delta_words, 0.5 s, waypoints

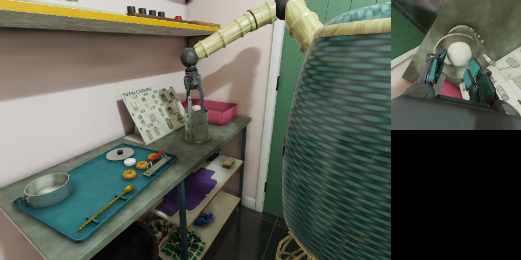R -4 267 1045, 11 98 15, -99 9 13, 49. Base. Camera 471, -1 37 93, 100 3 0

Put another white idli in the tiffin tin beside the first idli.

R down 20 near 2 tipaway 0 close 1 B500500500
